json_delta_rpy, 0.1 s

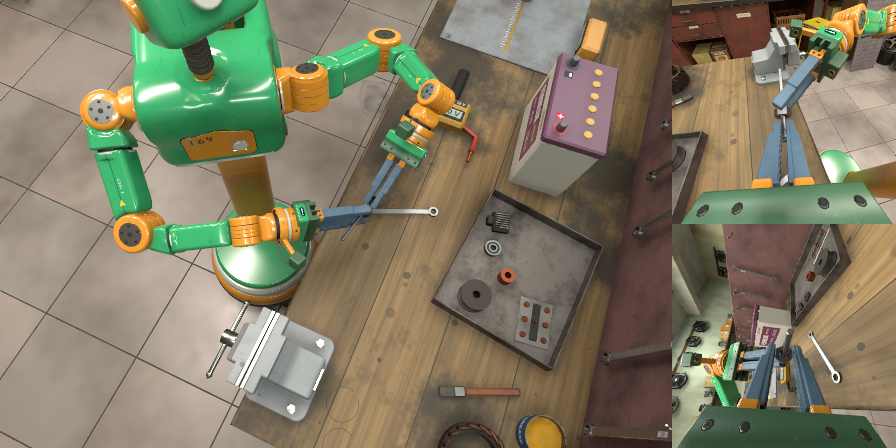R 294 250 146, -7 97 -21, 12 -20 -97, 24. L 266 279 145, 55 -59 -60, -70 -71 5, 6. Camera 636 104 964, -37 10 -92, 19 98 4

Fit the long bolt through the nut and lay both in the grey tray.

{"right": {"grip": 0.43}, "left": {"grip": 0.00}}
